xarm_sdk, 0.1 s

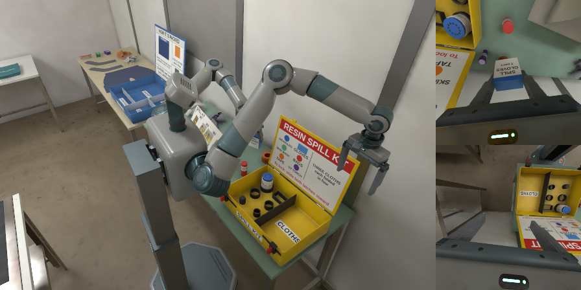R 541 -479 1346, 0 0 -100, 0 100 0, 128. L 560 164 1110, 39 17 -90, -41 91 0, 69. Base. Camera -215 -876 2094, 35 70 -63, 88 -48 -4
right.set_servo_cartesian([541.1, -478.9, 1345.6, -179.9, -0.1, -180.0])
right.set_gripper_position(850)
left.set_servo_cartesian([559.8, 163.8, 1110.5, -179.9, 25.3, -155.8])
left.set_gripper_position(459)
base.move(0.0, 0.0, 0.0)

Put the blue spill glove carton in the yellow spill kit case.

right.set_servo_cartesian([541.1, -478.9, 1345.6, -180.0, -0.1, -180.0])
left.set_servo_cartesian([547.6, 102.6, 1109.6, -179.9, 25.2, -160.8])
left.set_gripper_position(443)
